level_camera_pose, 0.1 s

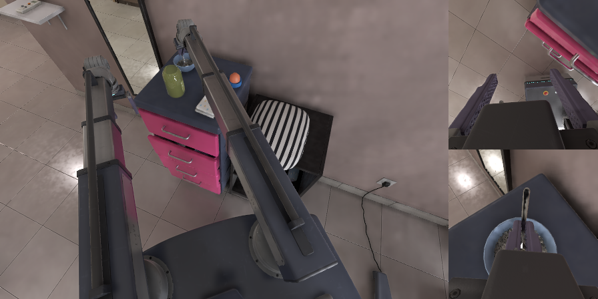R -220 636 972, -28 79 54, 89 0 46, 6. L -432 685 605, 0 100 0, 95 0 30, 80. Camera 702, 0 85 52, 100 0 0
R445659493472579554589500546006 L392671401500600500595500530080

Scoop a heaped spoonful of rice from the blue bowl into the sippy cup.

R445659493472579554589500546000
